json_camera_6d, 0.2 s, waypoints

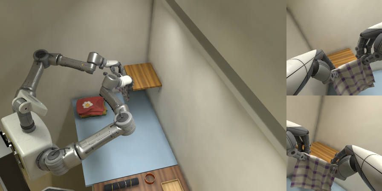R -114 -72 1898, 3 38 93, 87 -47 16, 0, tips 18 47 132, 28 60 135, 6 62 136, -11 54 131. L -169 -144 1969, 32 75 58, -83 51 -21, 0, tips 18 -48 133, 18 -62 136, 6 -57 134, -11 -54 132. Base. Camera 2435, 7 -73 -68
{"right": {"position": [-0.114, -0.072, 1.898], "rotation": [-0.497, -0.798, 0.340, 0.867, -0.470, 0.163], "gripper": 0.000, "thumb": [0.018, 0.047, 0.132], "index": [0.028, 0.060, 0.135], "middle": [0.006, 0.062, 0.136], "ring": [-0.011, 0.054, 0.131]}, "left": {"position": [-0.169, -0.144, 1.969], "rotation": [0.450, 0.418, -0.789, -0.834, 0.511, -0.206], "gripper": 0.000, "thumb": [0.018, -0.048, 0.133], "index": [0.018, -0.062, 0.136], "middle": [0.006, -0.057, 0.134], "ring": [-0.011, -0.054, 0.132]}, "base": [0.000, 0.000, 0.000]}

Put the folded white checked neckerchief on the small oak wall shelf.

{"right": {"position": [-0.119, -0.087, 1.905], "rotation": [-0.470, -0.809, 0.353, 0.881, -0.457, 0.126], "gripper": 0.000, "thumb": [0.021, 0.074, 0.118], "index": [0.022, 0.042, 0.127], "middle": [0.006, 0.051, 0.131], "ring": [-0.011, 0.054, 0.131]}, "left": {"position": [-0.171, -0.160, 1.978], "rotation": [0.416, 0.431, -0.801, -0.848, 0.502, -0.171], "gripper": 0.000, "thumb": [0.021, -0.075, 0.119], "index": [0.021, -0.040, 0.127], "middle": [0.006, -0.051, 0.130], "ring": [-0.011, -0.054, 0.132]}, "base": [0.000, 0.000, 0.000]}
